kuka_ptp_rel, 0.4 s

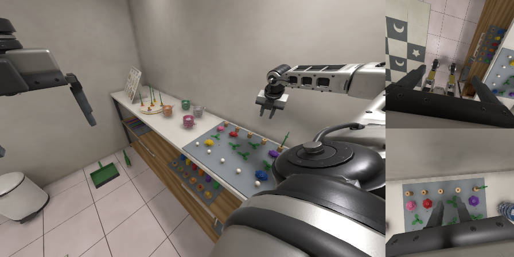R joints 53 114 -65 89 -95 71 64, 238 -705 202, 5 -37 -93, -99 -14 0, 30. L joints 125 9 -95 80 124 -97 71, 403 -14 373, 0 0 -100, 0 -100 0, 110. Torso joints 414. Base. Head -45 35. Camera 102 -62 504, 58 -58 -57, -71 -71 0

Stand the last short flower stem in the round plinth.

R: PTP_REL {A1 0.73, A2 6.85, A3 -5.91, A4 -0.36, A5 3.49, A6 -2.92, A7 1.07}
SET_base({forward -0.4, left 0.0, turn_left 0.00})
